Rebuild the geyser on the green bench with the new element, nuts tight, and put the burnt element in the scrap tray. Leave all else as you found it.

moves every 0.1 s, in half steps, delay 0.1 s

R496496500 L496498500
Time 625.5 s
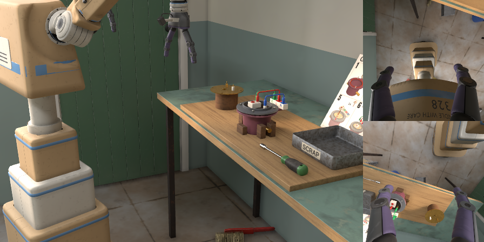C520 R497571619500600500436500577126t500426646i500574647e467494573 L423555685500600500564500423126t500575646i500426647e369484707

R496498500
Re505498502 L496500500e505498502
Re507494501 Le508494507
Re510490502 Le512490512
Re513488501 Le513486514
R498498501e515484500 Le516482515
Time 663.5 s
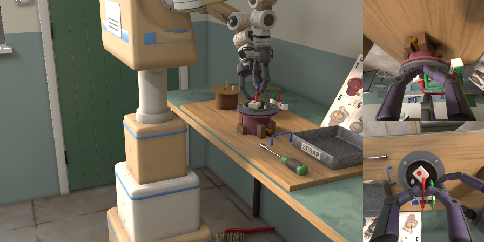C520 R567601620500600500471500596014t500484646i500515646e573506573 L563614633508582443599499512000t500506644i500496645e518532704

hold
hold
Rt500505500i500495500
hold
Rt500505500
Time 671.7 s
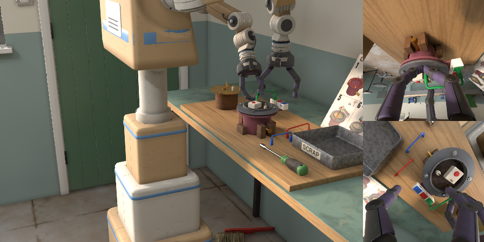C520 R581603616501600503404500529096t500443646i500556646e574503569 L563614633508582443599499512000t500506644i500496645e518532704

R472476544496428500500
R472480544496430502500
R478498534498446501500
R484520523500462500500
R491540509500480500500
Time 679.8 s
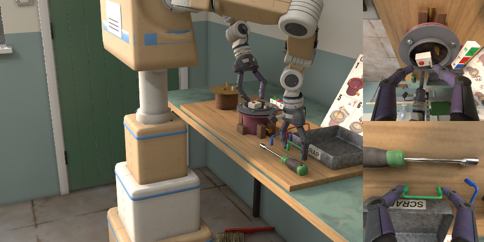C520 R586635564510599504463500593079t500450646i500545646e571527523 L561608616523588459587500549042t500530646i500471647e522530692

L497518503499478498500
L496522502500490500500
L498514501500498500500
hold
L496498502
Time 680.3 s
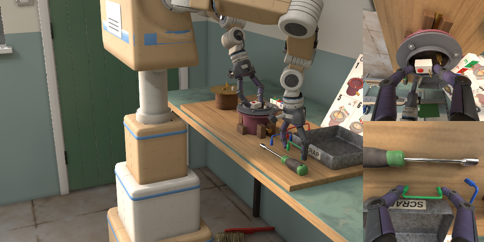C520 R586635564510599504463500593079t500450646i500545646e571527523 L562612616529588462580500561042t500530646i500471647e521534692

Lt500495500i500505500
hold
Lt500495500i500505500
Lt500495500i500505500
Lt500498499i500504499
Lt500494498i500510497
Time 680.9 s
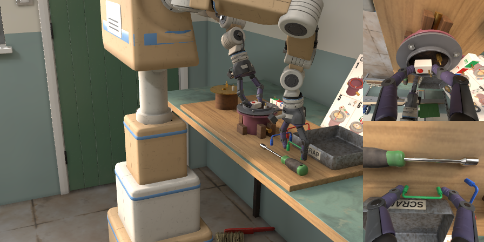C520 R586635564510599504463500593079t500450646i500545646e571527523 L562612617529588462580500560033t500525646i500475647e521534692

Lt500490497i500516495
Lt500489496i500517494
Lt500488496
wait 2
Rt500504500i500494500
Rt500501500i500500501
Rt500498500i500502500
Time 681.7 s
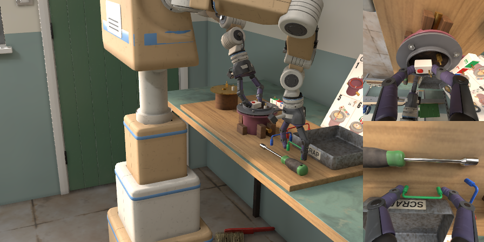C520 R586635564510599504463500593079t500449646i500546646e571527523 L562612617529588462580500560031t500524646i500477646e521534692

Rt500496500i500504500
Rt500491500i500510500
Rt500493500
Rt500498500
Ri500502500
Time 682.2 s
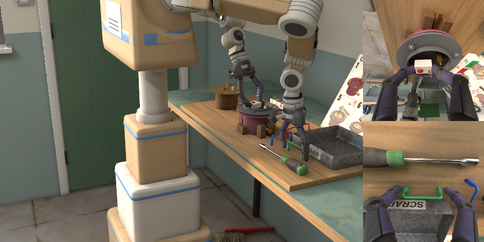C520 R586635564510599504463500593096t500442646i500555647e571527523 L562612617529588462580500560031t500524646i500477646e521534692

hold
hold
R498482501 L496490502
R498454501 L496480502
R497432497500496500500t500512500i500489500e499454483 L498462501
R495424489500488500500e494450476 L498444501
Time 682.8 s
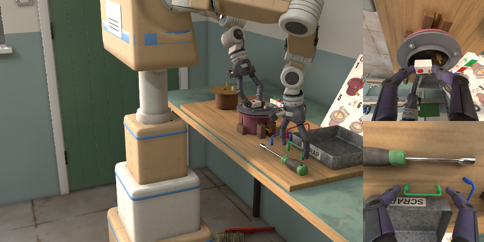C520 R586632564510599504463500593097t500443646i500557647e571525522 L562611617529588462580500560031t500524646i500477646e521534692

R494436476498468501500t500510500i500489500 L496430502
R491462467495444504500t500505500i500489500e481486463 L496426502
R491480456495428504500t500503500i500489500 L491422515
R490492454495424504500t500504500i500489500 L481428540
R490492454495424504500t500506500i500495500 L468446574e484462575
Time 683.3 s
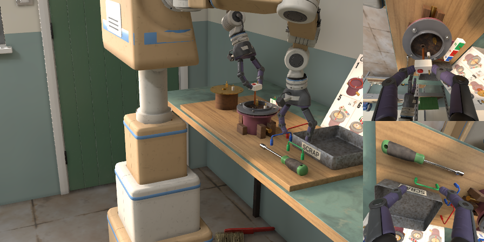C520 R584619557506600505433500574067t500456646i500540647e566517512 L561594617529588462580500561031t500524646i500477646e523523695

R488492455495424502500t500511500i500495500e477504469 L455472604
R489490452494422501500t500502500i500496499 L447494625
R488492450494422501500t500504499i500489498 L446502628
R489492452494422501500t500501500i500498500 L445504626
R489492452496422500500t500506499i500495499 L446504623
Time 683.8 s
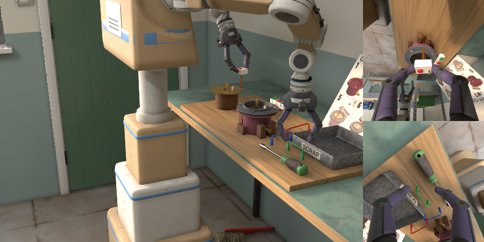C520 R582618545501600504401500515050t500464646i500531646e560517504 L551588643530587462579499561031t500524646i500477646e512519720

R489500457496430500500t500504501i500503501 L443504627
R490516469496450500500t500502500 L444502624
R494520483496470500500 L446502628
R497510493497486499500 L446504628e375492563
Re498508496 L447504625e373488549
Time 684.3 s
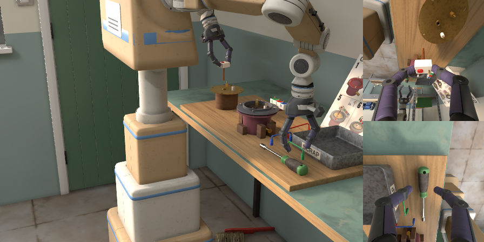C520 R581620536499600500406499465045t500468646i500530647e557517500 L538588675530587462580499561031t500524646i500477646e485520745

L446502623e380488535
L451502610
L462498590
L475500557
L489498525
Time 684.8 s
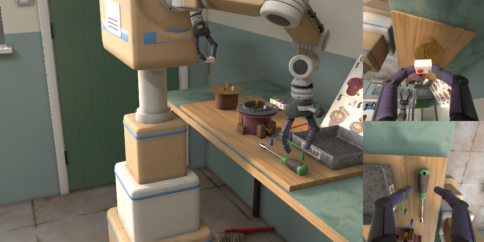C520 R580620535500600500407500463046t500468646i500531647e557518499 L526589704530587461580500560031t500524646i500477646e456518753

L496498506
hold
R497498499
hold
hold
R496498502 L499498498
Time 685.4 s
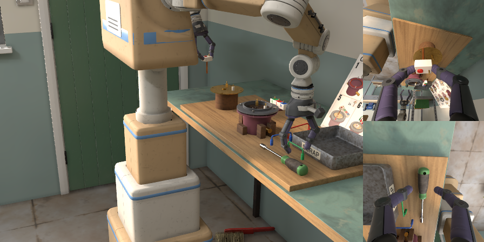C520 R581621535500600500407500463046t500468646i500531647e557518499 L524590707529588462580500560031t500524646i500477646e454518753

hold
L499498498
hold
hold
R498520496
R500542496
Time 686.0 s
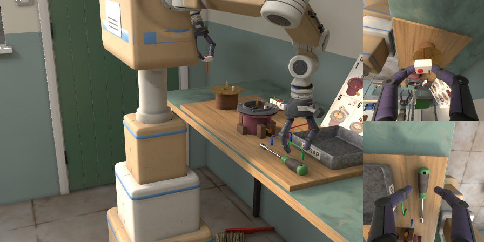C520 R580621536500600500407500463046t500468646i500531647e557518500 L525590707529588462580500560031t500524646i500477646e454518753

R499552494
R500546496
R498538496
R497526499
R497512499
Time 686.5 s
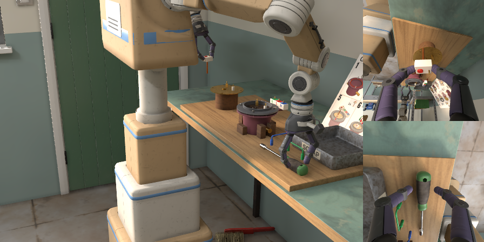C520 R581632535499600500407499463046t500468646i500531647e559523503 L525590707529588462580500560031t500524646i500477646e454518753

R497502499
hold
R498496501502500499500t500505500i500495500
hold
Ri500495500
